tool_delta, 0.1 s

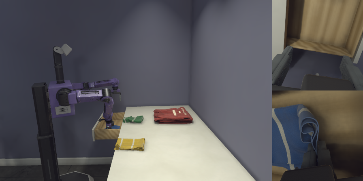R -281 754 1640, 0 95 31, -2 31 -95, 7. L -247 524 1965, 0 100 -9, -100 0 2, 89. Base. Camera 1456, -1 21 98, 100 3 0

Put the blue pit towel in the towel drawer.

R501501497500501500517 L500500500
